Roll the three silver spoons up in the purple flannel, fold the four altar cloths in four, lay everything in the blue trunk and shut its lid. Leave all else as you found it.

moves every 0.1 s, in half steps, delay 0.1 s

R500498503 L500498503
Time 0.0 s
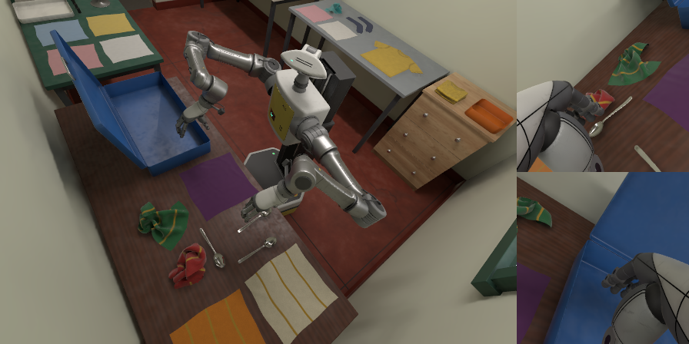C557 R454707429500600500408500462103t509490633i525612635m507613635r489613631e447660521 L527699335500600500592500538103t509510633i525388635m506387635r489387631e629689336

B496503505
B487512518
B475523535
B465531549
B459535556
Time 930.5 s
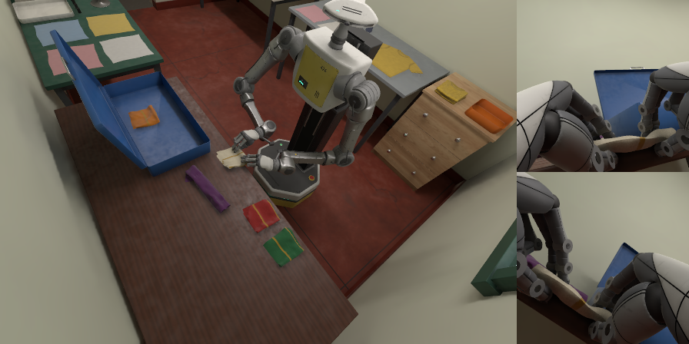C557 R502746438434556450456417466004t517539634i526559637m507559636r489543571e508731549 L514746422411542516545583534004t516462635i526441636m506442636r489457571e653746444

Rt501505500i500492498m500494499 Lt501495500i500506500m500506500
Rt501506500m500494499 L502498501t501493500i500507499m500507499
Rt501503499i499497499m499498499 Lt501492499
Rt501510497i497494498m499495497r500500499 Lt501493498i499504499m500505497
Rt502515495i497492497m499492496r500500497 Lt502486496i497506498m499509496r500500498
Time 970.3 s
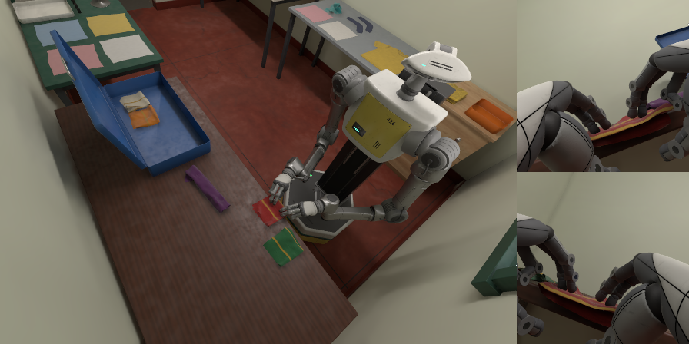C557 R554751368467553422454419464049t513518634i526584635m507584635r489544572e638747480 L564752355416553486546582535049t513481634i526416636m507415635r490457571e703745360

R500502503490502513500t500502500i500498500r500500499e505498497 L498500499491502511500t500499500i500502500m500503500r499500500
R499500502493502509500t500503500i500498500 L500500500493502509500t500499500i500501500m500501500
Rt500499500m500499500r500500501 L499500502495500506500t500496500i500503500m500502500r500500499
R499498502498500503500t500501500i500497500m500497500 L499498502498500503500t500499500i500502500m500502500r500500501
R499496502t500502500i500495500m500495500 L499498502t500497500i500504500m500505500
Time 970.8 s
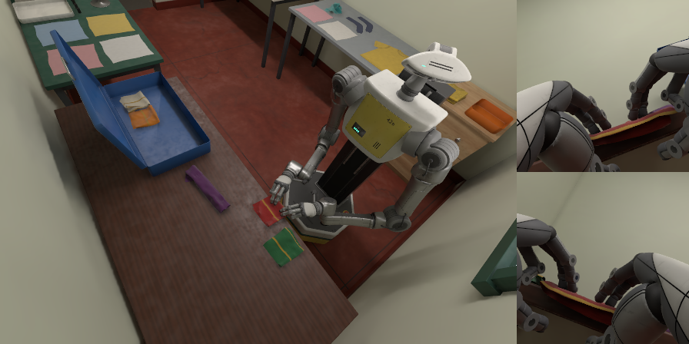C557 R554751368462546419460414470043t514522634i526581635m507582635r489544571e639746480 L564751355413546484540587531040t514476634i526421635m507418635r489457570e702743352

R498496499t501504500i500495500m500495500 L500496500t500498500i500503500r500500501
R498496499t501504500i500496500m500495500 L498494499t500497500i500504500m500505500
R498494499t500501500i500499500m500499500 L498494499t500497500i500504500m500505500
R499494502t500505499i500497499m500496499r500500499 L499492502t500497500i500504500m500505500
R500492500t500501500i500498500m500497500r500499500e492500507 L499492502t500497500i500504500m500505500
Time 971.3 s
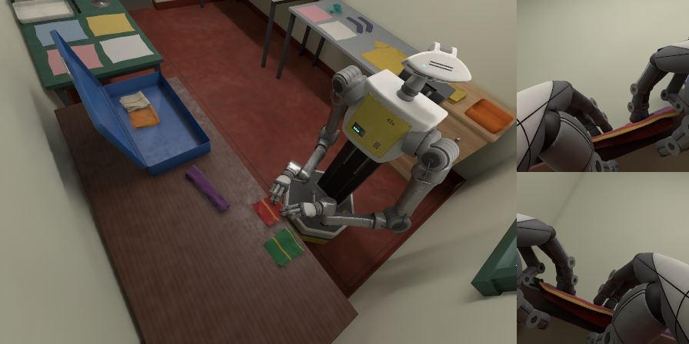C557 R553750367462545419460413470033t515526634i526575635m507577635r489544571e638746480 L563750354413546484540587530031t515473634i526427635m507424636r489457571e701743352

R500490500t501504500i500496500m500495500r500499500 L500492500t501497500i500504500m500506500
R500490500m500495500r500500501 L500492500t501497500i500504500m500506500
R499492502t501503500i500496500m500495500 L500492500t501497500i500504500m500506499
R499492502t501503500i500496500m500495500 L500490500t501497500i500504500m500506499
R499492502t501503500i500496500m500495500 L500490500t501497500i500504500m500506499e501504508
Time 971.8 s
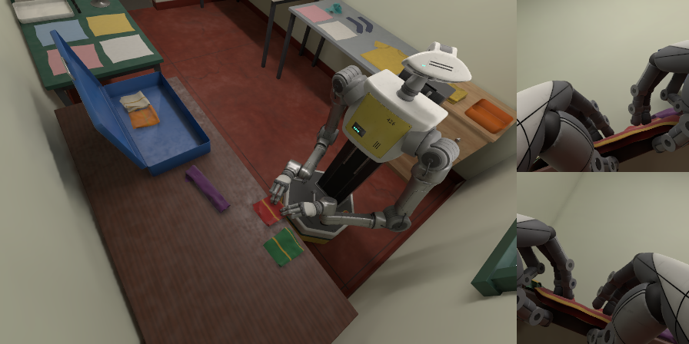C557 R553748367462545419460413470022t515531634i526569635m507570635r489543572e637746480 L563748354413546484540586531020t515469634i526433635m507432635r489457571e701743352

R502492501t500503500i500495500m500495500 L500492503t501497500i500504500m500505500
R502492501501500498500t500503500i500496500m500495500 L500492503t501497500i500503500m500504500
R502492501502500497500t501503500i500495500m500495500 L502492501501500498500t501497500i500503500m500503500
R499492502502500497500t501504500i500496500m500496500 L500492500502500497500t501496500i500503500m500503500
R500492503502500497500i500496500m500496500 L499492502502500497500i500504500m500503500
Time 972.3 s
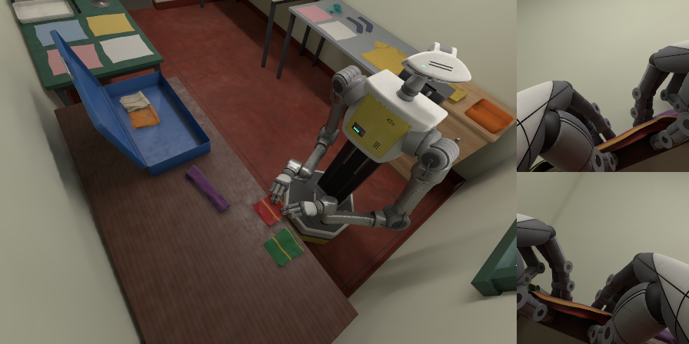C557 R553747367463547420459415469010t516536634i526562635m507562636r489543572e638747480 L563747354413547484541586531010t516464634i526438636m507438635r489457571e702744355

R502492501502500497500t501504500i500495500m500494500 L499490502502500497500t501496500i500505500m500505500
R502492501502500497500i500495500m500494500 L502492501502500497500t501497500i500506500m500505500
R500494500502500497500t501504501i500494500m500494500 L502494501502500497500t501497501i500506500m500505500
Rt501505500i500494499m499493499 Lt501496500i500506499m500506499
Rt501507500i499493499m499493499 Lt501495500i499505498m500507499
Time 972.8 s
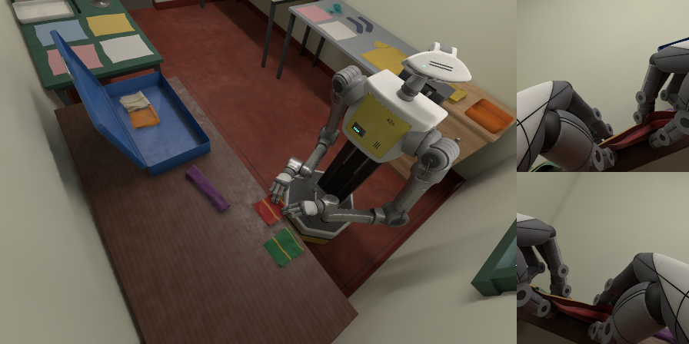C557 R553746367464550421456416467003t516537635i526556636m507557637r489543572e638746479 L563746354415550486543584533001t517461635i526445636m507443636r489457571e702745359

Rt501508498i499496499m499494497r500500499 Lt501493499
Rt502514496i498494498m499491495r500500497 L502500501t501492498m499504498
Rt502519494i497492497m499488494 L502500501t502486496i498506498m498507496r500500497
Rt502518494r500500497 Lt502482494i497509497m498510495
Rt502517494r500500497 Lt502483494m499510495r500500497
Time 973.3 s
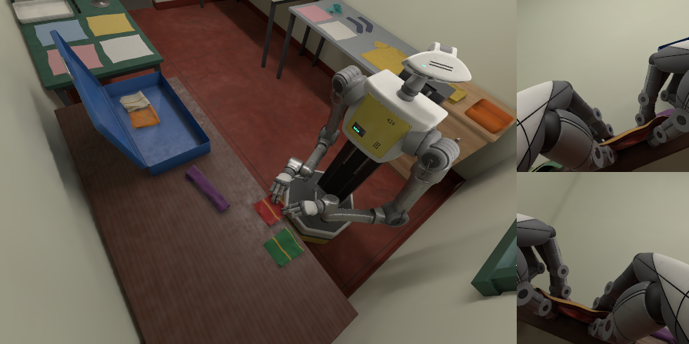C557 R553745367464550421457416467000t517539635i526554636m508557637r489543569e638746479 L563745354414550485543584533000t517461635i526445636m507443637r489457569e702745359

Rt502517494r500500497 Lt502483494r500500497
Rt502517494r500500497 Lt502483494r500500497
Rt502517495r500500497 Lt502483494r500500497
Rt502517495r500501497 Lt502483495r500499497
Rt502517495r500501497 Lt502483495r500499497
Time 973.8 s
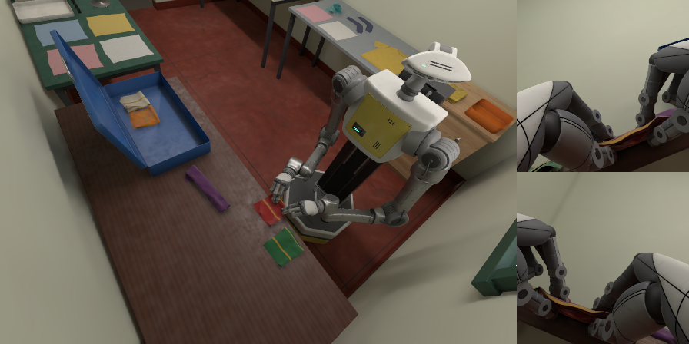C557 R553745367464550421457416467000t517539635i525554636m508557637r489544564e638746479 L563745354414550485543584533000t517461635i526446636m507444637r489456565e702745359

Rt502517494 Lt502483495r500499497
Rt502517494r500501498 Lt502483494r500499497
Rt502517494i498491497 Lt502483494
Rt502517495r500501499 Lt502483494r500499499
R502500501t502517495r500502499 Lt502483494r500498499
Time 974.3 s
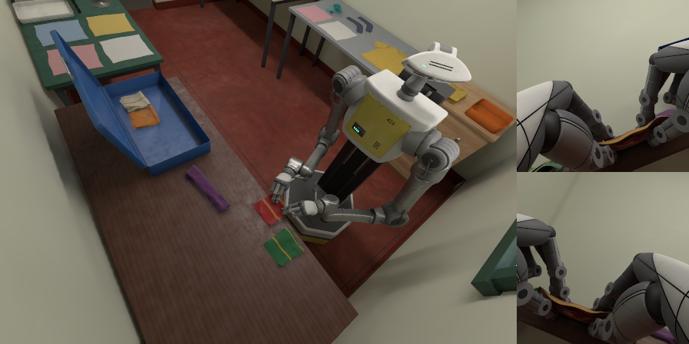C557 R553745367464550421457416467000t516538635i526553635m508556637r489545561e638746479 L563745354414550485543584533000t517461635i526446636m507444637r489455561e702745359

R502496501t502518494 L500496500t502483494
R502494501501500498500t502518494 L500492500501498498500t502483495
R500492503502500497500t502518494 L502490501502498497500t502483495
R500488503t502518494 L503488502t502483495
R502486501501498498500t502519494 L502486501501500498500t502483494
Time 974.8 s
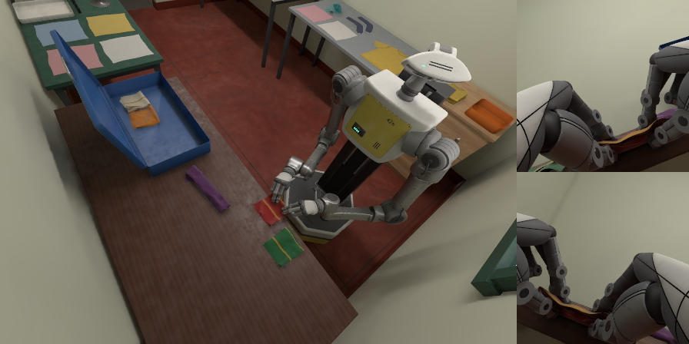C557 R553744367465551422455417466000t516538636i526553635m508555637r489547560e639746479 L563744354415551485544583534000t517460635i526445636m507445636r489453560e702746363

R500484500502498497500t502519494 L500484500502500497500t502483494
R499484502t502519494e492500501 L499482502t502483494e494506536
R499482502502500497500t502519494e491502498 L499482502502500497500t502483494e493504528
R498480499504500498500t502519494e488502496 L497480498502500497500t502483494e490504520
R494476495502500497500t502519494e485502493 L495476493502498497500t502483495e487502510
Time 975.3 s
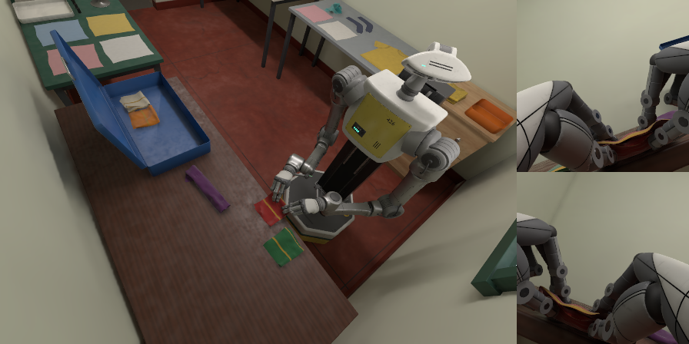C557 R553740367467554423454419463000t516538636i526553635m508555637r489547560e637747479 L562740354417554487547581536000t517460635i526445636m507445636r489453560e701747371

R492474494504500495500t502519494e481502492 L492474494504498495500t502483495
R492474494504500495500t502519494e476504491 L491472495504498495500t502483494
R491474493504500495500t502519494e473504492 L491474493504500495500t502483494
R489472491504500495500t502519494e466504491 L489472491504500495500t502483494
R489472491505500494500t502519494e463504492 L489472491505500494500t502483494
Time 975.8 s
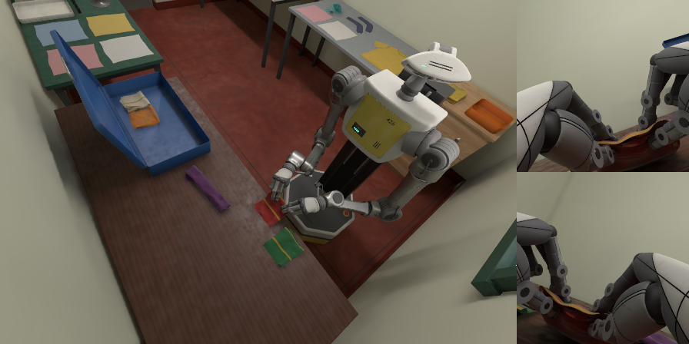C557 R550734364470558425450423461000t516538636i526553635m508555637r489547560e630748477 L560733351419558489550577539000t517460635i526445636m507445636r489453560e697746363

R486472492505500494500t502519494e464502487 L489474491505500494500t502483495
R486472492505500494500t502519494e468502482 L487472490503498492500t502483495
R486474489505500494500t502519494e468500480 L486474489503498492500t502483494
R484476488505500494500t502519494e458500482 L485474490505500494500t502483494
R481476488505500494500t502519494e443500488 L483476486506500492500t502483494
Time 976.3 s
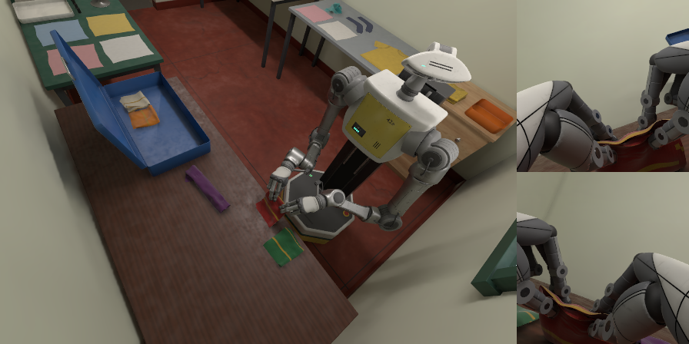C557 R546728361473563427445428457000t516538636i526553635m508555637r489547560e621748473 L556727349423563491554572543000t517460635i526445636m507445636r489453560e690743351

R480476487506500492500t502519494e432498492 L480476484506500492500t502483495
R478474483506500492500t502519494e425494492 L477474484506500492500t502483495
R478474483506500492500t502519494e419490492 L478474483506500492500t502483494
R477474484506500492500t502519494e418488494 L480474484505500491500t502483494
R478472485506500492500t502519494e417484493 L480472484506500492500t502483494
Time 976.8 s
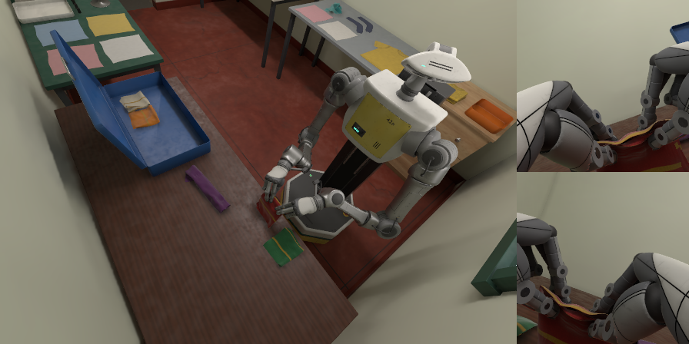C557 R540722357478569431440435453000t516538636i526553635m508555637r489547560e602746471 L550722344428569495560565547000t517460635i526445636m507445636r489453560e681738340

R481470485505500494500t502519494e418480494 L480470484505500494500t502483495
R483468486504500495500t502519494e420478495 L483468486505500494500t502483495
R484466488504500495500t502519494e429476490 L484466488504500495500t502483495
R486464489504500495500t502519494e442478483 L486464489504500495500t502483494
R487460490504500495500t502519494 L487460490504500495500t502483494
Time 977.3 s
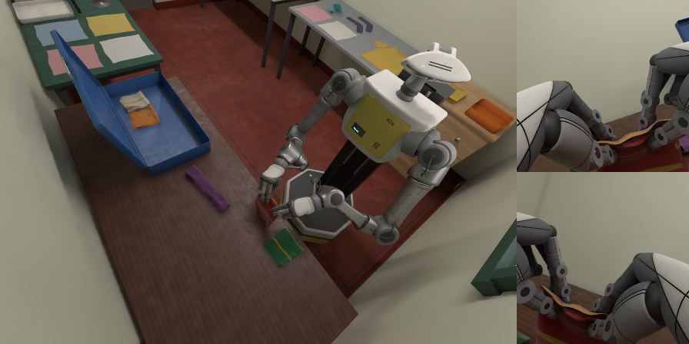C557 R536714353482573434437440451000t516538636i526553635m508555637r489547560e583741469 L545714340432573499563560549000t517460635i526445636m507445636r489453560e672733332

R487458490504500495500t502519494 L487458490502498494500t502483494
R487456490504500495500t502519494 L487456490502498494500t502483494
R488454493504500495500t502519494 L489454491504500495500t502483495
R488452493504500495500t502519494 L489452491t502483495
R491450493t502519494 L491450493502500497500t502483495
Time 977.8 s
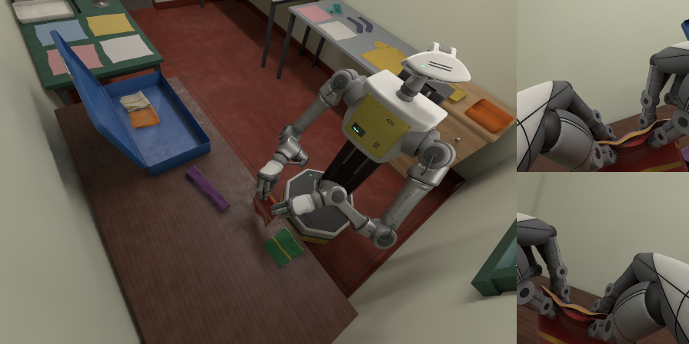C557 R532703351485576437434445449000t516538636i526553635m508555637r489547560e573735461 L542703338435576501565556551000t517460635i526445636m507445636r489453560e663726327

R491448493502500497500t502519494 L491446493502500497500t502483494
R492446494502500497500t502519494 L492444494502500497500t502483494
R494456495t502519494 L494456495502500497500t502483494e473470479
R498476499t502519494 L498478499t502483494
Rt502519494 Lt502483495
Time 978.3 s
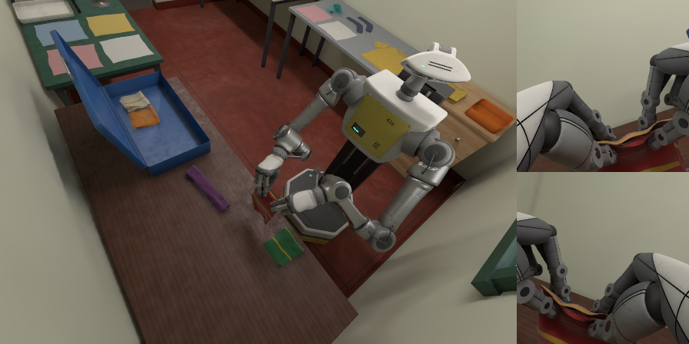C557 R530693349487577438433447448000t516538636i526553635m508555637r489547560e566730454 L540692336437578503567553552000t517460635i526445636m507445636r489453560e655719322

Rt502519494 Lt502483495
Rt502519494 L502498501t502483495
Rt502519494 Lt502483494
Rt502519494 Lt502483494
Rt502519494 Lt502483494
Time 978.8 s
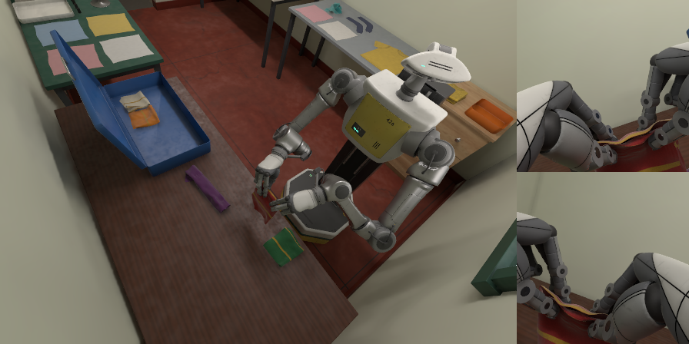C557 R530693349487577438433447448000t516538636i526553635m508555637r489547560e566730454 L540693336437578503567553552000t517460635i526445636m507445636r489453560e655720322

Rt502519494 Lt502483494
Rt502519494 Lt502483495
Rt502519494 Lt502483495
Rt502519494 Lt502483495
Rt502519494 Lt502483494
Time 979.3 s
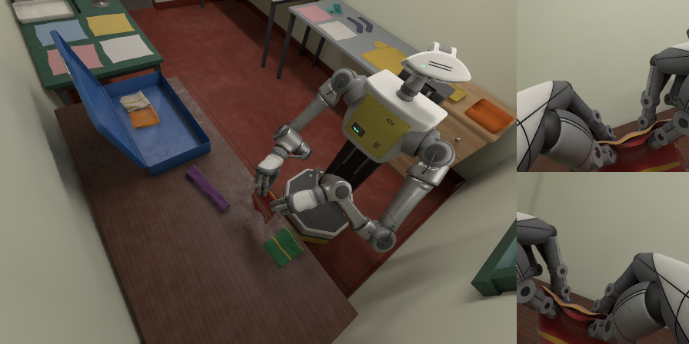C557 R530693349487577438433447448000t516538636i526553635m508555637r489547560e566730454 L540693336437578503567553552000t517460635i526445636m507445636r489453560e655720322

Rt502519494 Lt502483494
Rt502519494 Lt502483494
Rt502519494 Lt502483494
R502498501501500498500t503521493i498492497m498489494 L502496501498500499500t502481493i497511496m499509495
R497496500499496492500t503523492i497491496m498488493 L499490502496496492500t502479493m499510495
R494492498494492485500t503523492 L498484503494492485500t502479493
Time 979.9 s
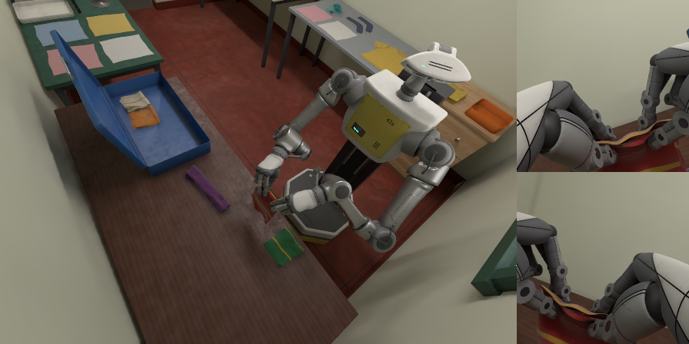C557 R530693349488578438433448448000t516538636i526553635m508555637r489547560e565729454 L540692336438578502567552552000t517460635i527446636m507445636r489453560e654718322

R491492498492490481500t503523492m497488494 L495480503494490482500t503478492i496511496
R491492498492490481500t503523492i497490496 L495478503492490481500t503478492m498510495
R491490498492492481500t503523492 L496478505492490481500t503478492
R493492499492492481500t503523492 L496478505492492481500t503478492
R494492498492492481500t503523492 L498480503492492481500t503478492
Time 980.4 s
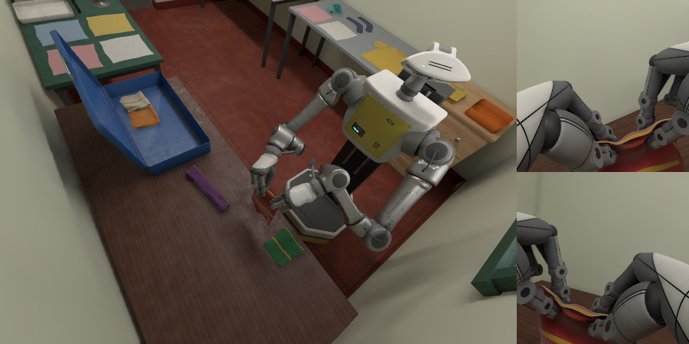C557 R528691347506574433429456445000t516538636i526553635m509554637r489547560e563727455 L539688336451587492570545555000t517461635i526446636m508445636r489453560e641710321

R494492498491492483500t503523492 L496480502489492481500t503478492
R496492499491492483500t503523492 L496480502489492481500t503478492
R494494501492492481500t503523492 L498480503492492481500t503478492
R496492499492492481500t503523492 L498480503492492481500t503478492
R497492498491494483500t503523492 L496480502490492480500t503478492
